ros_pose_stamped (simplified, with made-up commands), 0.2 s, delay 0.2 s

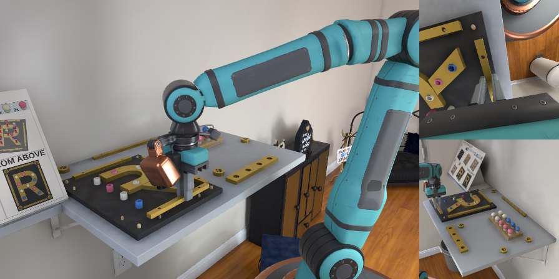R 360 271 46, 0 0 -100, -99 15 0, 13. Camera -68 849 437, 50 -80 -33, -85 -53 1
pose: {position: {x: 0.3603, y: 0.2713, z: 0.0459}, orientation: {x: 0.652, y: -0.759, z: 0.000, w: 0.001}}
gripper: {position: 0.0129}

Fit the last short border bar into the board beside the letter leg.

pose: {position: {x: 0.3599, y: 0.2713, z: 0.0333}, orientation: {x: 0.652, y: -0.759, z: 0.000, w: 0.001}}
gripper: {position: 0.0000}
